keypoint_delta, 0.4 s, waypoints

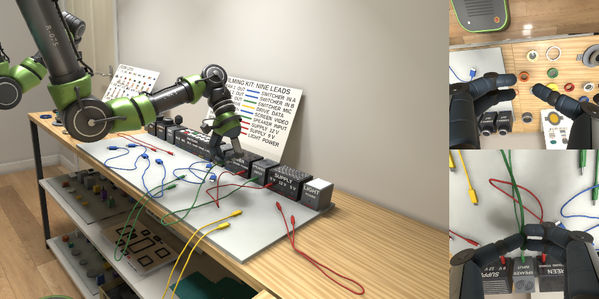R 24 337 851, 1 100 0, -70 1 72, 0, tips 0 -9 126, 12 8 131, -12 8 130. L -592 217 1283, 0 100 0, -55 0 83, 20, tips 0 19 130, 12 -18 131, -12 -18 131. Base. Camera 447, 2 33 95, 100 -7 0

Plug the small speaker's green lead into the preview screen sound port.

R485568608518497488523501480t500513492i500488492m500488493 L500500500497500504502500497t500500499i500500500m500500500 B500500500
